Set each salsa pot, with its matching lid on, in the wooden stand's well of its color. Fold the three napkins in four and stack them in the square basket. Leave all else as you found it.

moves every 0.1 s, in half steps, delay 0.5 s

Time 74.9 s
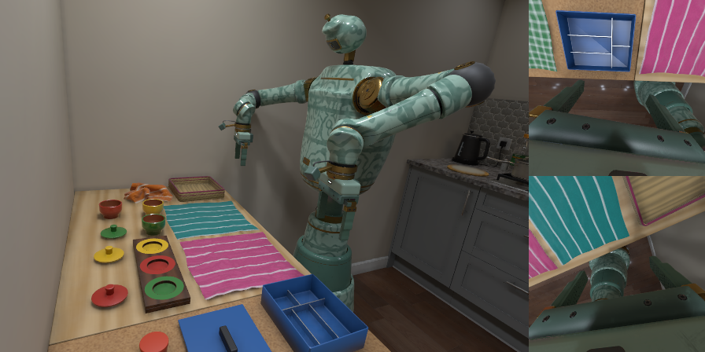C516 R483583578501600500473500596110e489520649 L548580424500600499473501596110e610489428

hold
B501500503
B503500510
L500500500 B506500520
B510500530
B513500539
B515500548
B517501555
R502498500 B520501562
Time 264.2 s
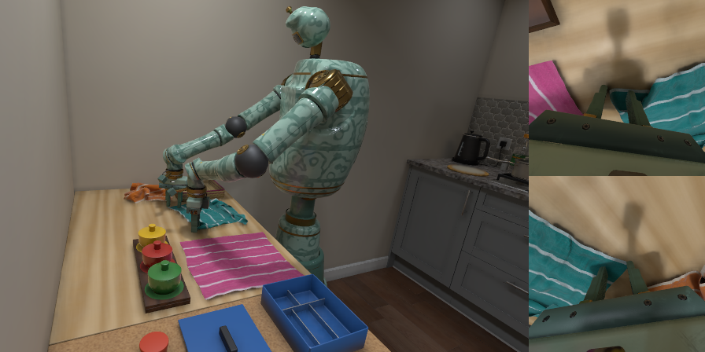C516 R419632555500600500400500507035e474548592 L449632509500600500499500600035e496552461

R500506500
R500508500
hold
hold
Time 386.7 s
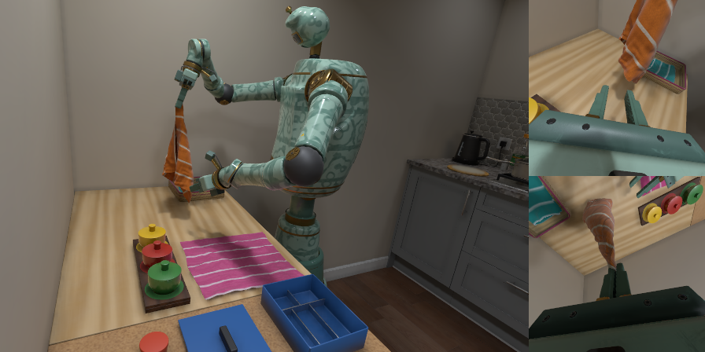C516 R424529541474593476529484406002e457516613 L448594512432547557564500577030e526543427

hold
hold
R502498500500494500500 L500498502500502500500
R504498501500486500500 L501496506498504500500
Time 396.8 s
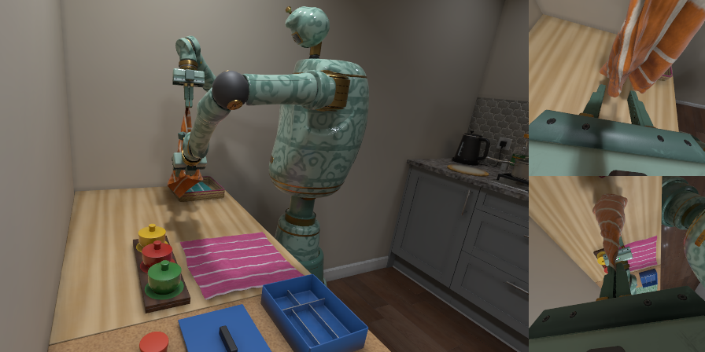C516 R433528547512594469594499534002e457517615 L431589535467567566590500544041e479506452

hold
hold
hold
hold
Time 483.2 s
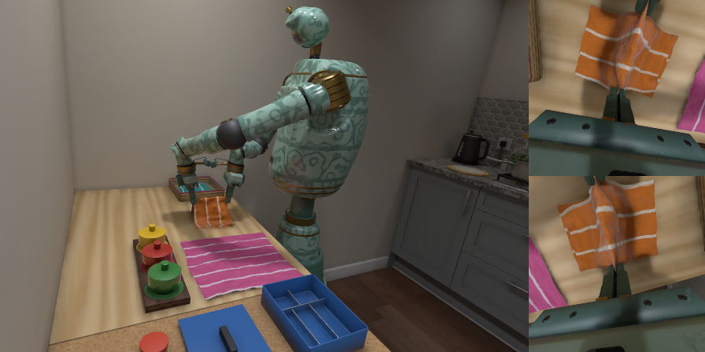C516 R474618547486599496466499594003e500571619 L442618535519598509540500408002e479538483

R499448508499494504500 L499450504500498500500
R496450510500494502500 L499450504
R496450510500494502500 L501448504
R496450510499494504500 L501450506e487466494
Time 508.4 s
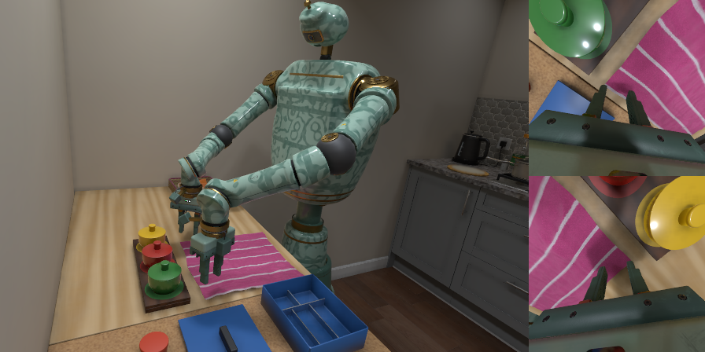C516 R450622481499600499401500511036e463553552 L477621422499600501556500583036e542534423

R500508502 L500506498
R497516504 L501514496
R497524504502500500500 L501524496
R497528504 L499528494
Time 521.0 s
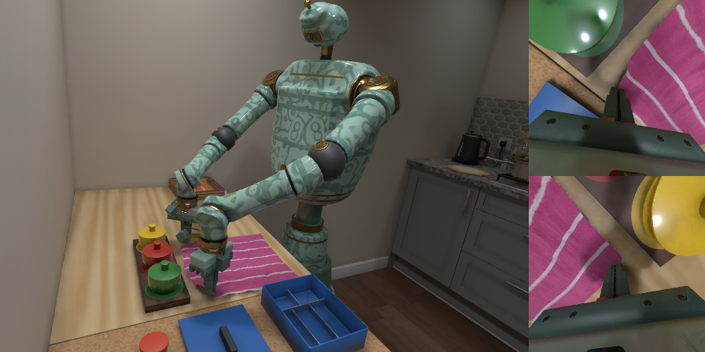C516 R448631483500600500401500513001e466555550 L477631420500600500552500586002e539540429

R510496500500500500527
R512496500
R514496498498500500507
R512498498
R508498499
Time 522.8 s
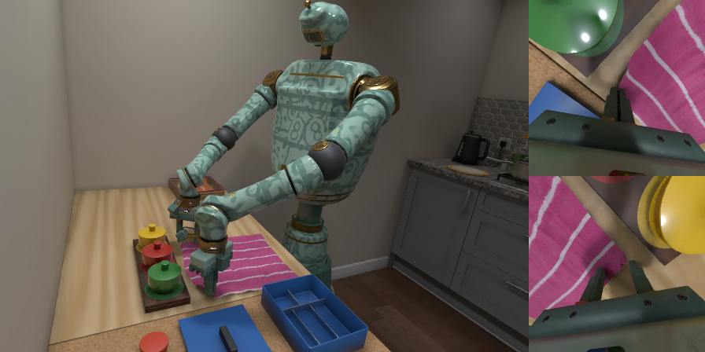C516 R450630482500600500401500513044e466555550 L477631420500600500552500586002e539539429

R502510498
R503512496500500500497
R503510496500500500500
R500506500
hold
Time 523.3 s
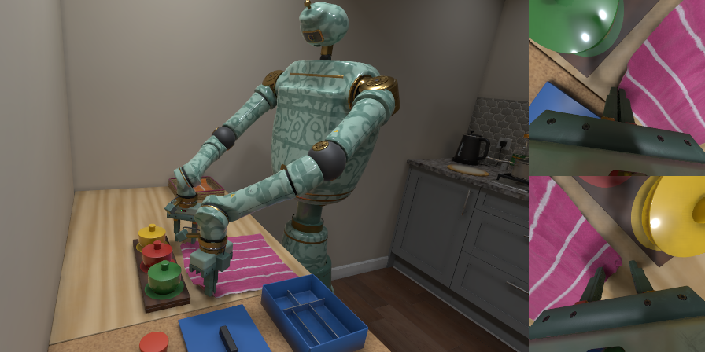C516 R448630482500600500401500513044e466554549 L477631420500600500552500586002e539539429

hold
hold
hold
R502502500
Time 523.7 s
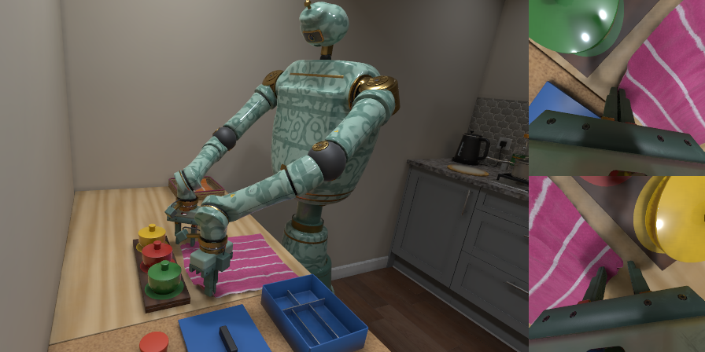C516 R448632481500600500401500513038e467554547 L477631420500600500552500586002e539539429

R500506500
R500506500
R500504500
R502506500
hold
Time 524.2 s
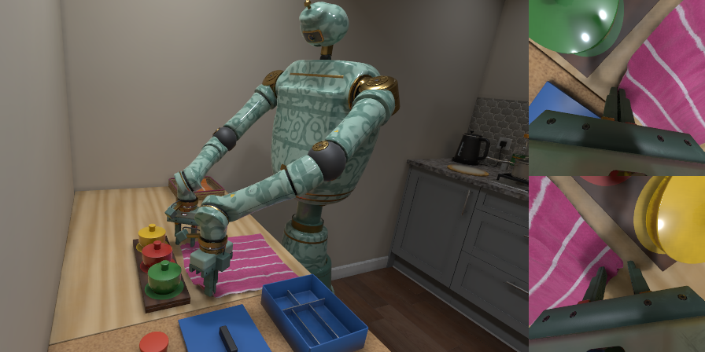C516 R448633481500600500401499513038e467554547 L477631420500600500552500586002e539539429

hold
R500504502
hold
hold
R500500500
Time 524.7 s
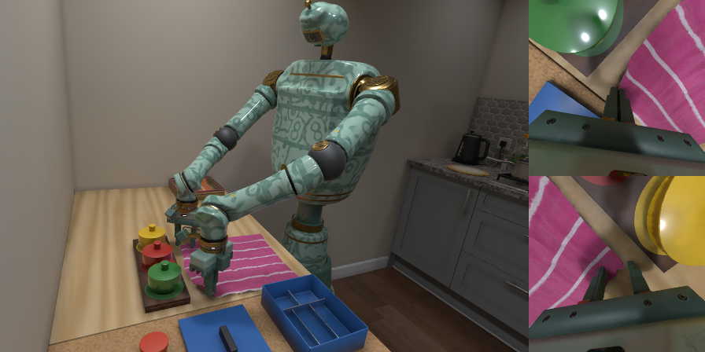C516 R448634481500600500401500513038e468554547 L477630420500600500552500586002e539539429

hold
R500496500
R502492500500502500493
R504492501
R506494499500500502488
R507496497
R507500497500500500500
R507502497
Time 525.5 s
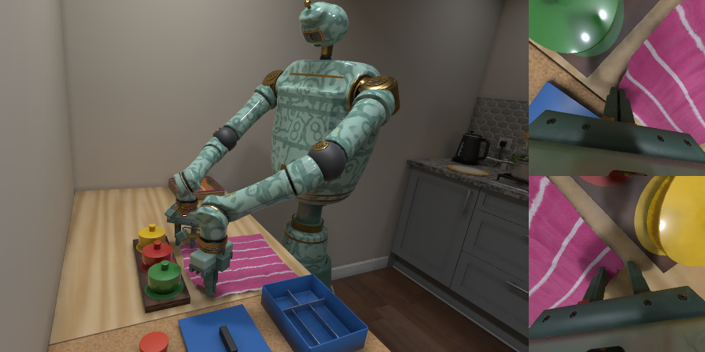C516 R448633481500600500401500513038e468554547 L477631420500600500552500586002e539540429

R504504499
R502504500
R502504500
hold
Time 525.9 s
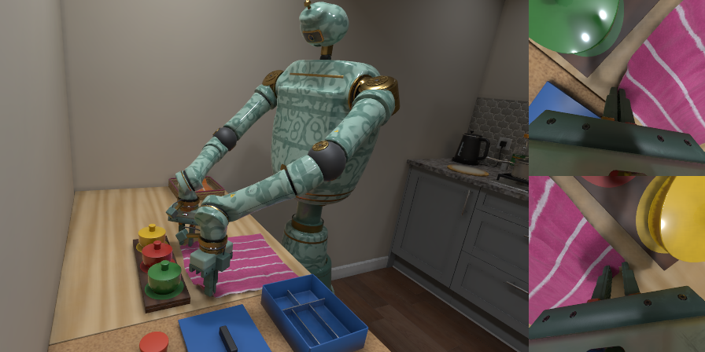C516 R449632481499600500401499513019e467555547 L477631420500600500552500586002e539539429

hold
hold
R500500502
R500502502
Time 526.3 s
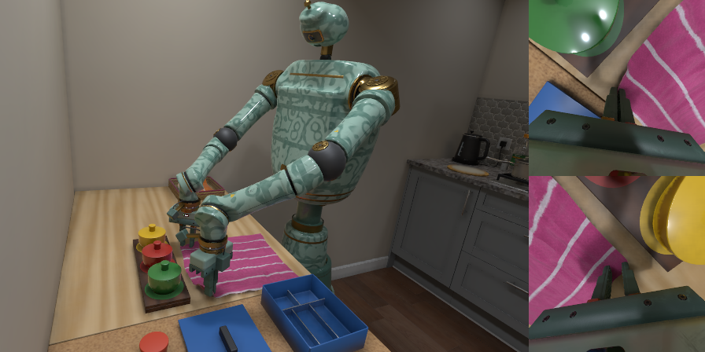C516 R450633480499600500401499513019e468555547 L477631420500600500552500586002e539539429

R500504500
R500506500500500500497
R502506500500500500496
hold
R500504502500500500503
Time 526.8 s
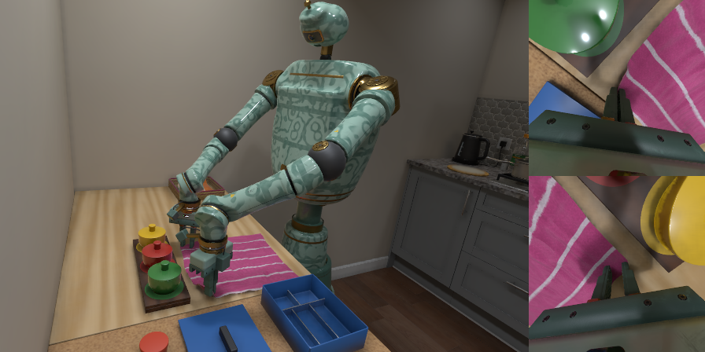C516 R450633481499600500401499513019e468555546 L477631420500600500552500586002e539539429

hold
hold
hold
hold
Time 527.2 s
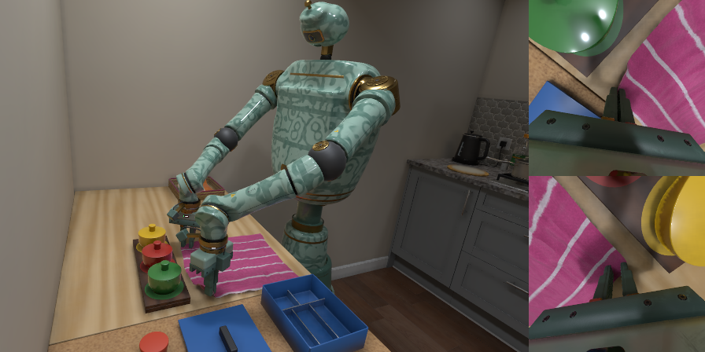C516 R450634480500600500401500513015e468555546 L477630420500600500552500586002e539539429

hold
R500504502500500500504
hold
R502504502500500500504
R502504502
R502504502500500500505
hold
R502504502500500500504
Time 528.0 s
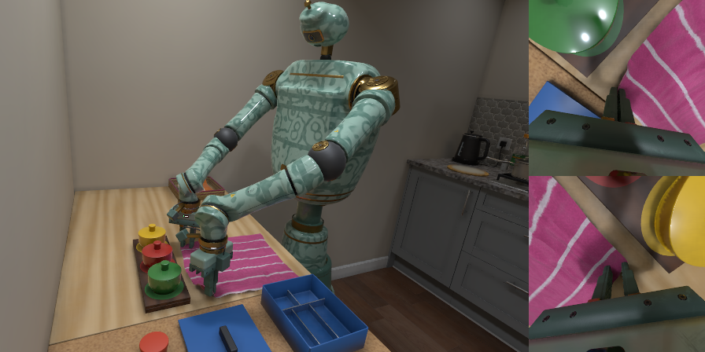C516 R450634480500600500401500513021e468555546 L477630420500600500552500586002e539539429

hold
R502504502502500500504
hold
R502504502500500502500
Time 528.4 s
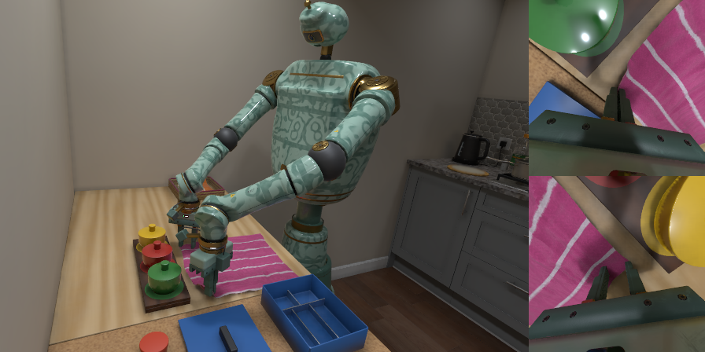C516 R450634480500600500401500513030e468555546 L477631420500600500552500586002e539539429

hold
hold
hold
R502504502500500500493
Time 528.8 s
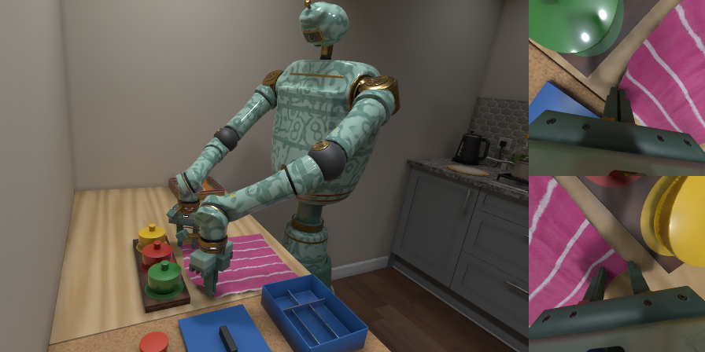C516 R450634480500600500401500513038e468555546 L477631420500600500552500586002e539539429

hold
hold
R500506502
R500506502502500500494
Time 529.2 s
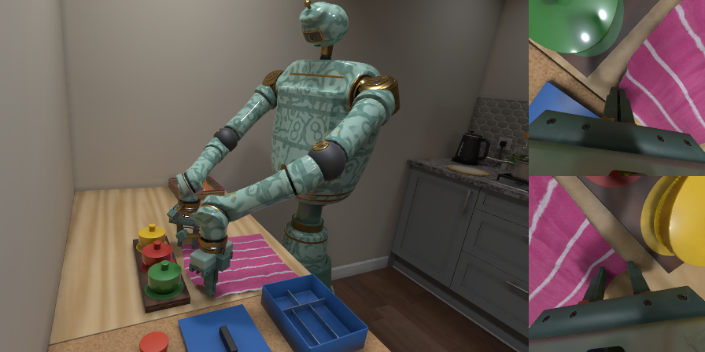C516 R450634480499600500401499513038e468555546 L477630420500600500552500586002e539539429

hold
hold
hold
R499506504500500502493
hold
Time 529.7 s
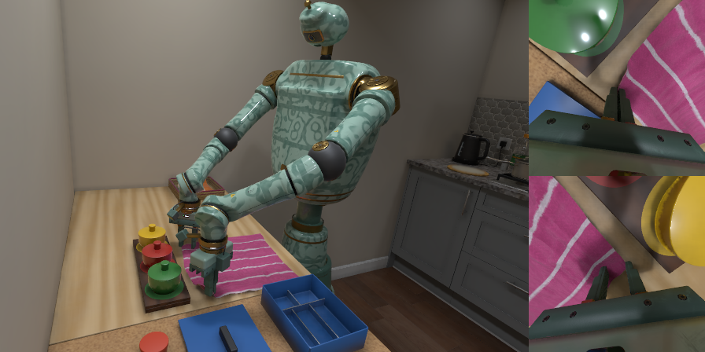C516 R450634480500600500401500513031e468555546 L477630420500600500552500586002e539539429

hold
hold
R500506502500500500494
hold
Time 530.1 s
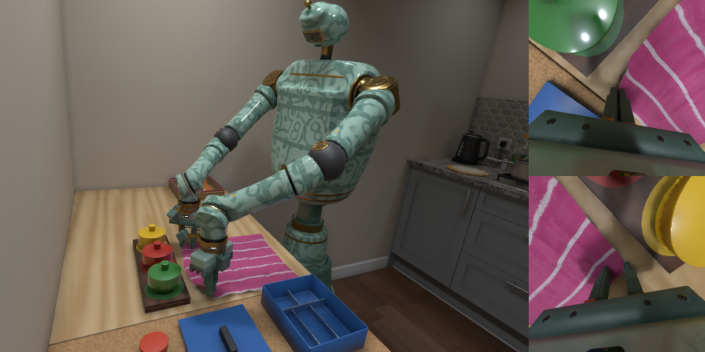C516 R450634480500600500401500513025e469555546 L477630420500600500552500586002e539539429

hold
R499504504
R499504504502500500495
R500506502
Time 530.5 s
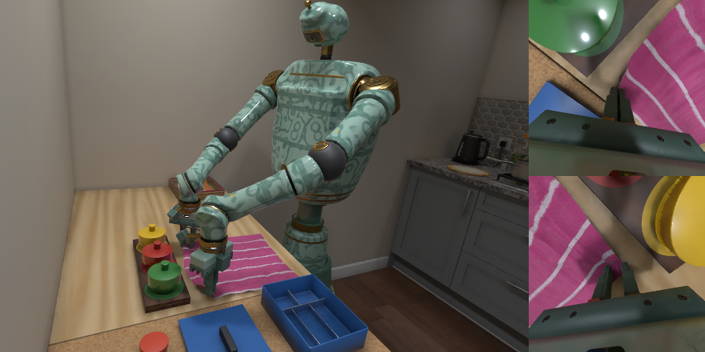C516 R450634480500600500401500513012e468555546 L477630420500600500552500586002e539539429

R500506502
hold
R500506502500500500495
hold
hold
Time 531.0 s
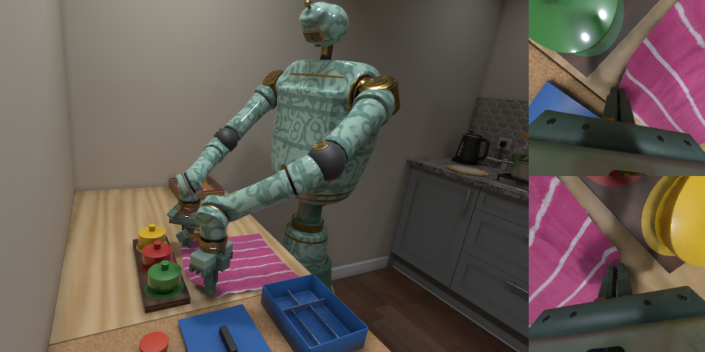C516 R450634480500600500401500513005e468555546 L477631420500600500552500586002e539540429

hold
R500504502
hold
R500506502
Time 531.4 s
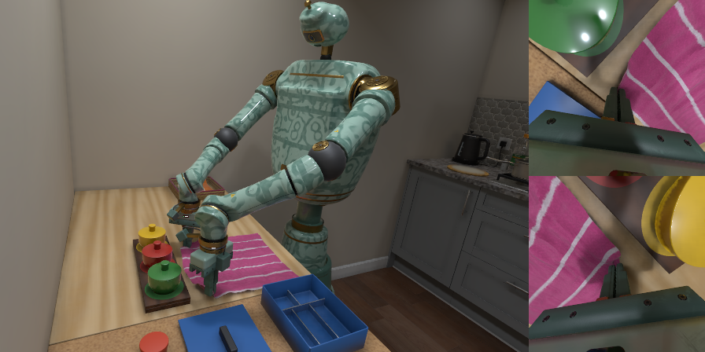C516 R450634480500600500401500513001e469555546 L477630420500600500552500586002e539539429

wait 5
R501492504 L502492500500504500500
R504478503500498502500 L504482503500508500500
R504462501500496502500 L503474505500510500500
R506452503500494500500 L507468505500510500500
R505448505498490500500 L509458508502510500500
R507450505496486499500 L512452510504510501500
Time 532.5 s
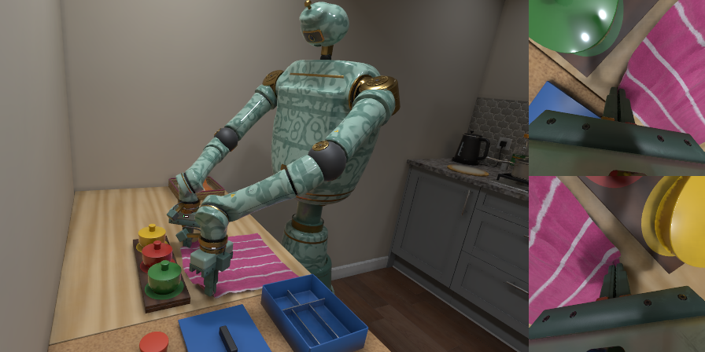C516 R450633480500600500401500513001e469555546 L477630420500600500552500585002e539539429

R509450508496484497500 L514450512504510503500
R509450508498484498500 L512448510504510503500
R509450508498486498500 L512450510504510501500
R507450507496486497500 L512450510504510501500
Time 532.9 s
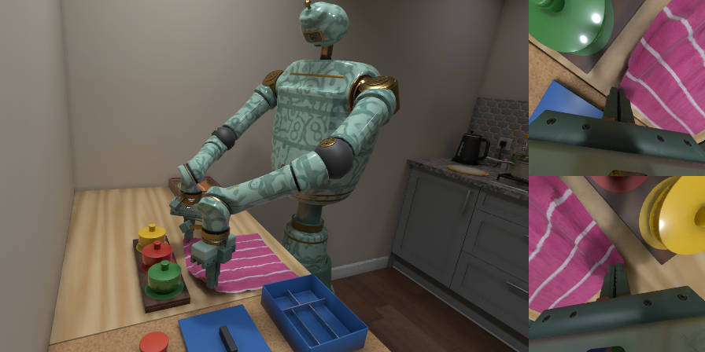C516 R451625481499600500400499509001e466555550 L478624421500600500558500581002e542537425

R507450509496484499500 L512450512504510501500
R507450509498484500500 L512450512504508503500
R503452509498486498500 L512452514504506503500
R501452508496486497500 L510450514
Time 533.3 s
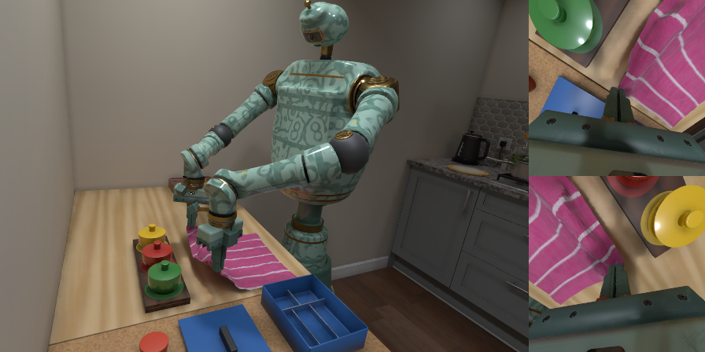C516 R453614482500600497400500498001e462554555 L481613423498600502564499577002e548531418

R500450510496486499500 L510450516502504500500e512468486
R501450508498486500500 L510450516504504503500
R501450508498486498500 L512452516504504503500
R501452508498486498500 L512450514
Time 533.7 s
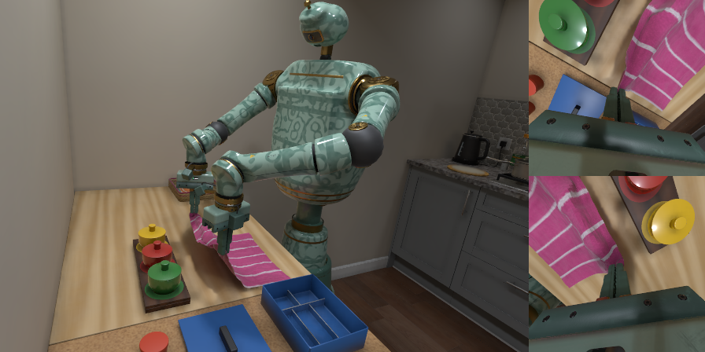C516 R454603484502600495401501486001e458551559 L484602426497600505569499572002e552526413

R498452510498486500500 L510450516502502500500
R500450510496486499500 L510450516502504502500
R501450508496486497500 L509452518504504503500
R501450508498486498500 L510450516504504503500
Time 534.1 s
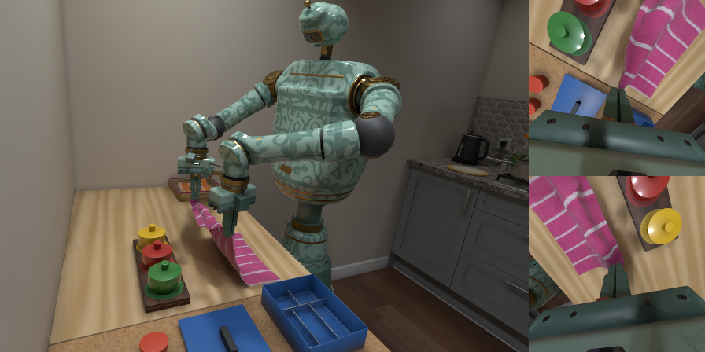C516 R454592486503600492403501476001e454548562 L486592429495600507571499570002e556519410

R501452508498486500500 L510450516
R500450510496486499500 L510450514502504502500
R500450510496486497500 L510452516504504503500
R500450510498486498500 L512450516504504503500
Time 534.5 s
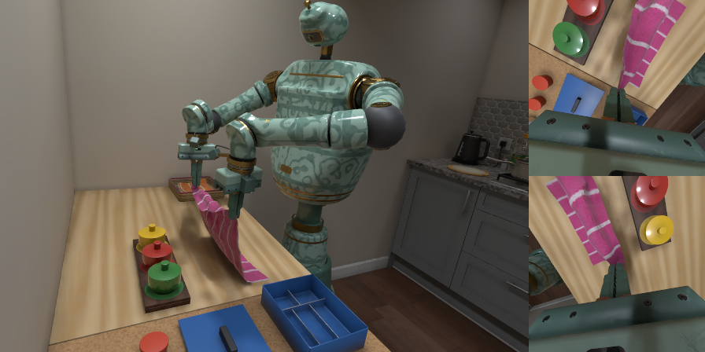C516 R454581488505599490406501466001e449542564 L488581432494599508573499568002e559514408

R501450508498486500500e487476504 L512450514
R501452508496486499500 L510452516502504500500
R501454508496488497500 L510454516502504500500
R501458508498488500500 L508456513504502503500
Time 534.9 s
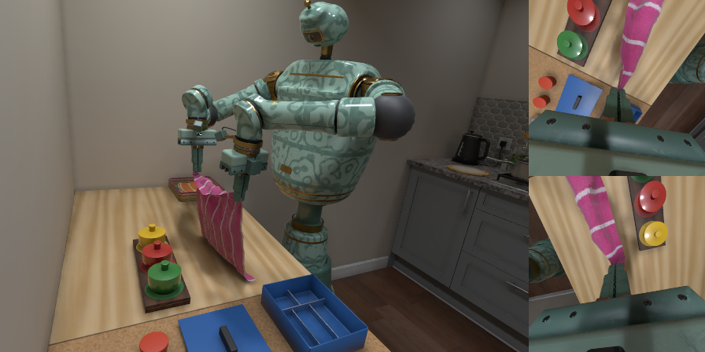C516 R454571490507599488410501456001e445536566 L490570435492599510575499567002e562509406

R501468506498490500500 L507466509502502502500
R501478504 L505480507
R500488502500498500500 L501490504
hold
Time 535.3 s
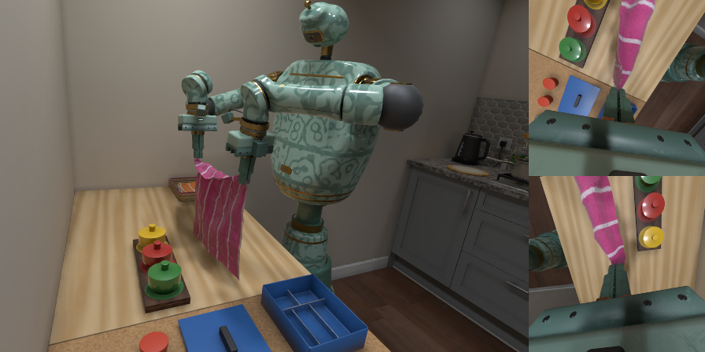C516 R454561491509599487415501448001e442531567 L492561438491599512576499565002e564504405

hold
L502500500
hold
hold
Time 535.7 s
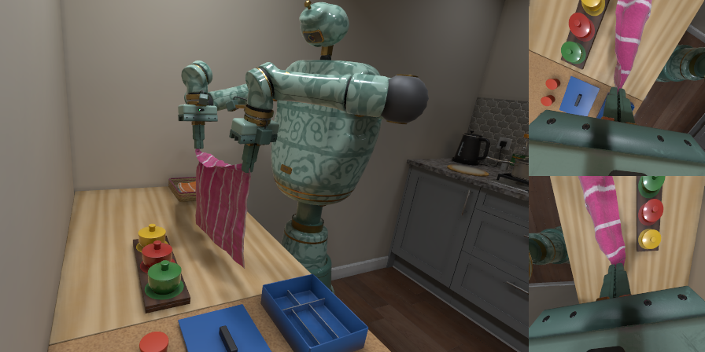C516 R454554493510598486418500442001e440526568 L493553441490599513577500564002e565500405

hold
hold
hold
hold
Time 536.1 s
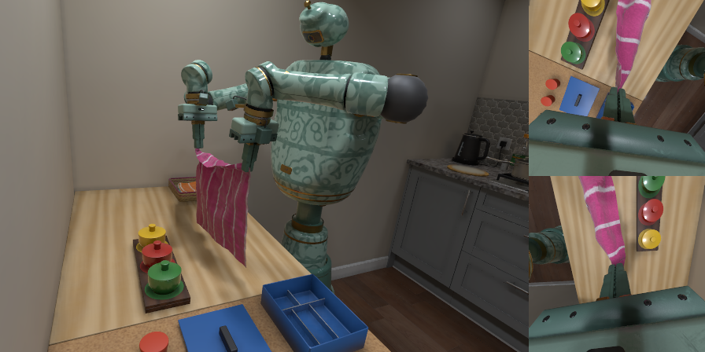C516 R454554493510599486418500442001e440525567 L493553441490599513577499564002e565500405

hold
hold
hold
hold
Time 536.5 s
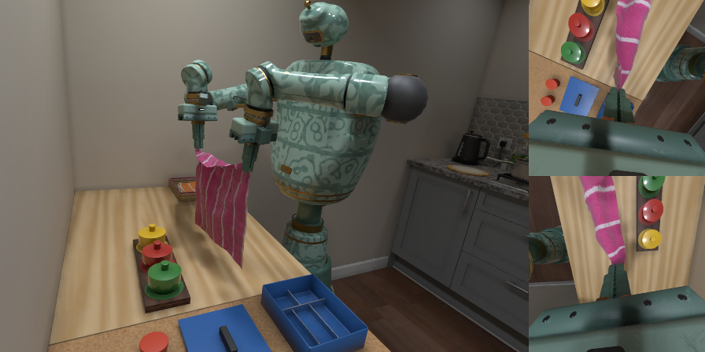C516 R453554493510599486418500442001e440525567 L493553441490599513577499564002e565500405

hold
hold
hold
hold
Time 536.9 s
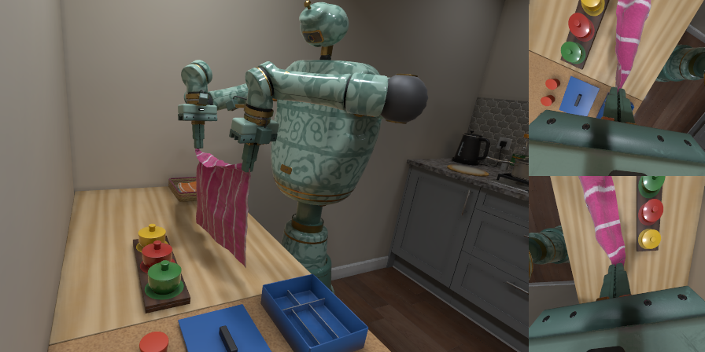C516 R453554493510599486418500442001e440525568 L493553441490599513577499564002e565500405

hold
hold
B500500498
B500498490
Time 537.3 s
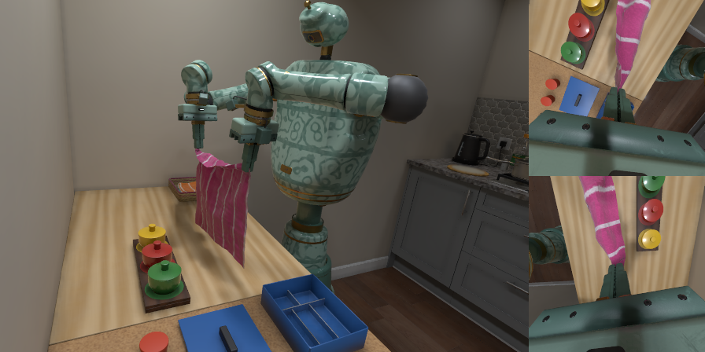C516 R454554493510599486418500442001e440525568 L493553441490599513577499564002e565500405

B500496476
R499500504 B501494461
B501493448
B501491438
B500490431
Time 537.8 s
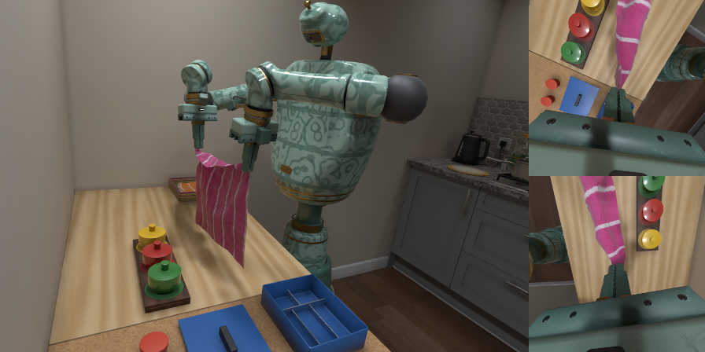C516 R453554493510599486418500442001e440525568 L493553441490599513577499564002e565500405

B500490429
B501490429
B501490434
B501491440
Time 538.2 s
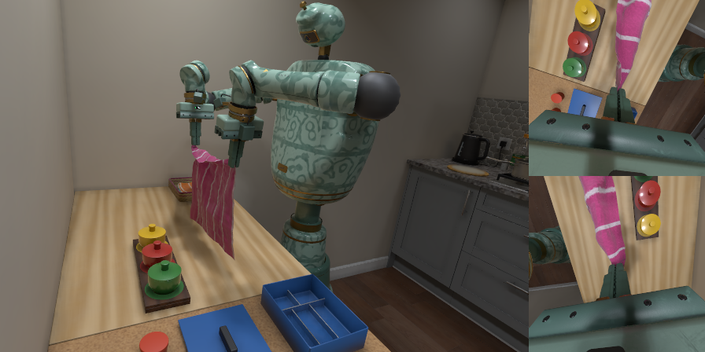C516 R448554506508599485413500451001e443525582 L482553450491599514584499555002e549500407

B501493451
B500495464
B500497480
L503500496502500500500
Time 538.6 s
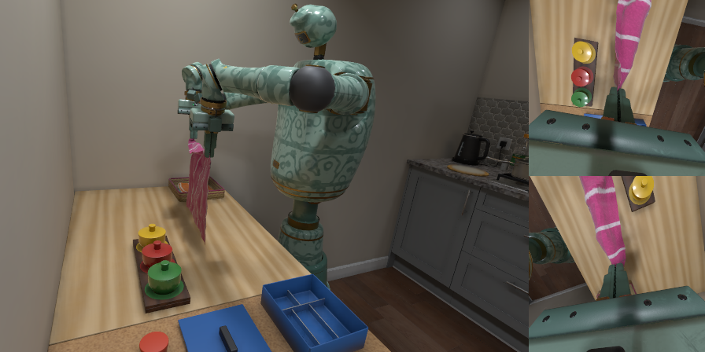C516 R441554533505598483404500471001e452525608 L462553471495599516593499536002e519500415

hold
hold
hold
hold
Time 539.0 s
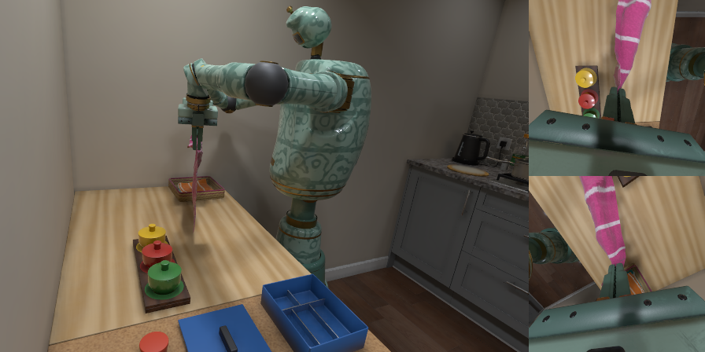C516 R440554553503598483401500486001e463525626 L451553489497599516598499521002e499500424

hold
hold
hold
hold
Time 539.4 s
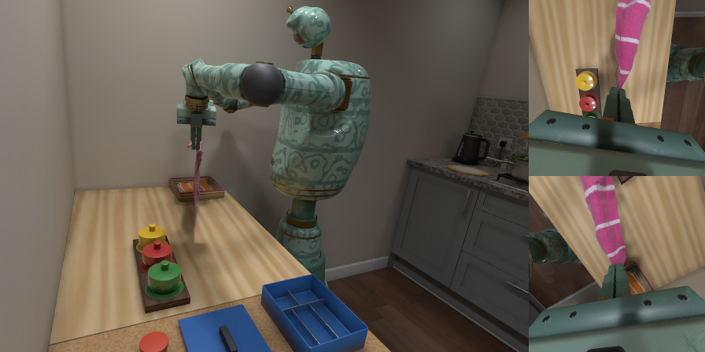C516 R440554554502599483401500487001e463525627 L451553490497598517598499520002e498500425

hold
hold
hold
hold
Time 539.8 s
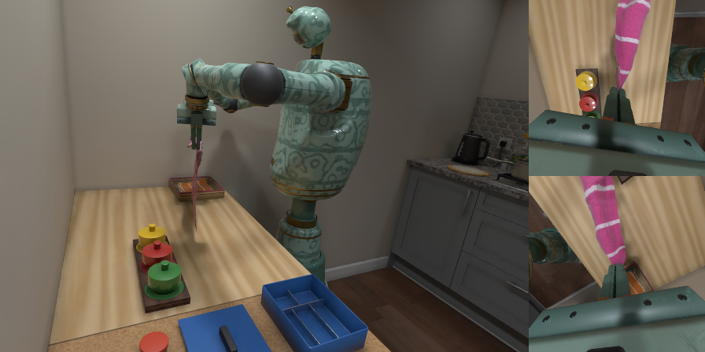C516 R440554555502599483401500487001e463525627 L451553490497598517598499520002e498500425

hold
R494498501500496500500 L500500502500496500500
R484498501500492500500 L499500504500492500500
R474500500500490500500 L499500506500488500500
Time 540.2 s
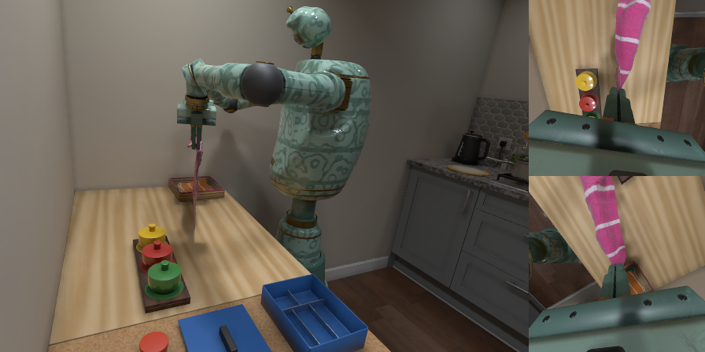C516 R440554555502599483401500487001e463525627 L451553490497598517598499520002e498500425

R467500501500486500500 L499498508500486500500
R465498500500484500500 L496498510500486500500
R465498502500484500500 L496500510500486500500
R465498502500486500500 L496500510500484500500
R465498500500486502500 L498500510500484500500
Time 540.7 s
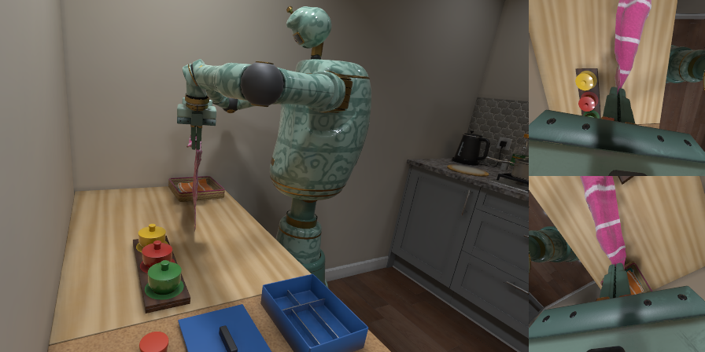C516 R438554555503599483401500484001e463525626 L451553490497598517597499523002e497500425

R467498501500486502500 L499500508500486500500
R471500501500486500500 L499498506500488500500
R478500500500490500500 L499498506500490500500
R486498502500494502500e498504486 L499500504500492500500
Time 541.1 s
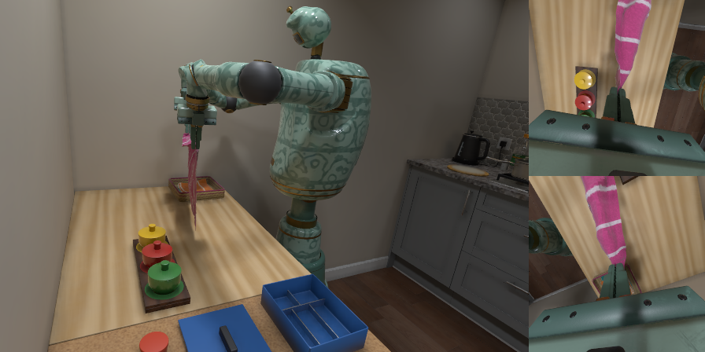C516 R431554555506598484404501472001e462525622 L450554492495598517594499534002e496499426

R494498501
hold
hold
hold
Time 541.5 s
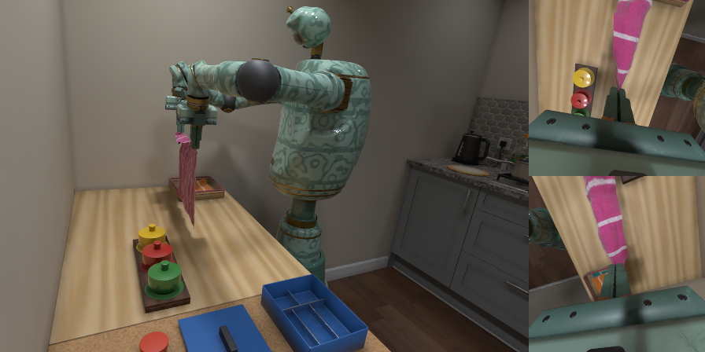C516 R423554555508598484407501462001e461524618 L449554494493598516590499544002e495499427

hold
hold
hold
hold
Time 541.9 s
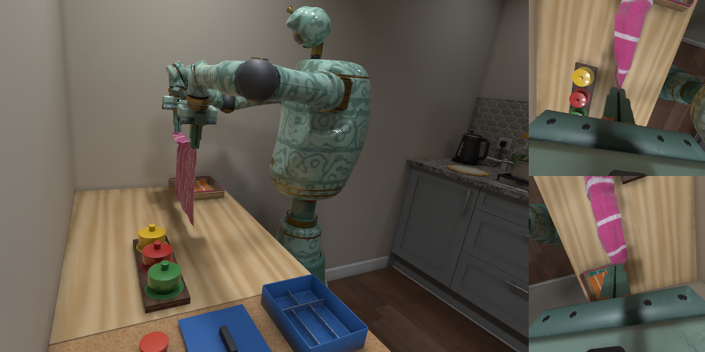C516 R421554555507598484409500460001e461525616 L449554495493598516588499547002e495498427

hold
hold
hold
hold
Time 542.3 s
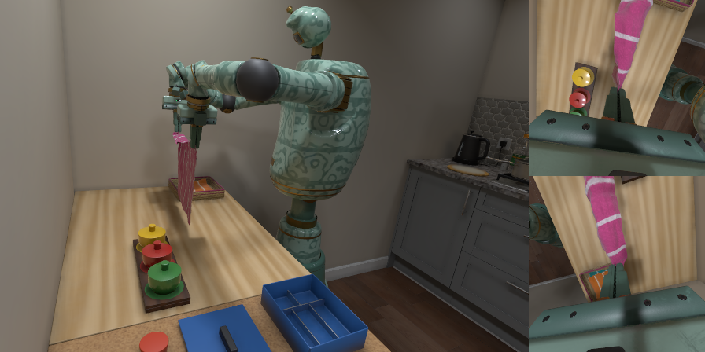C516 R421554555507598484408500460001e461525616 L449554495493598516588499547002e495498427

hold
hold
hold
hold
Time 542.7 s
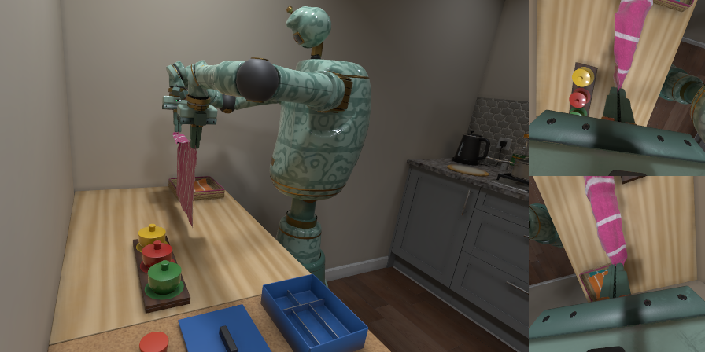C516 R421554555507598484408500460001e461525616 L449554495493598516588499547002e495498427

R502508500502506498500 L502508500500494500500
R504518503502512498500 L504518501500488498500
R506528503502516498500 L508528501500482498500
R510534504503520496500 L512534504500480498500
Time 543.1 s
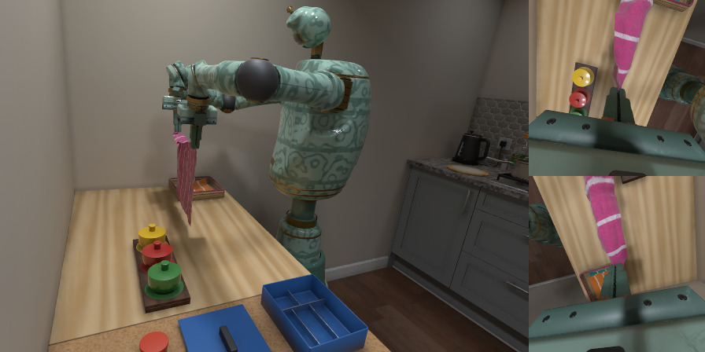C516 R421554555507598484408500460001e461525616 L449554495493598516588499547002e495498427

R519532507503518496500 L519532509500484498500
R526528512502512498500 L524528512500488498500
R528526515502508500500 L528524513498490498500
R528526513502508500500 L530526513498490498500
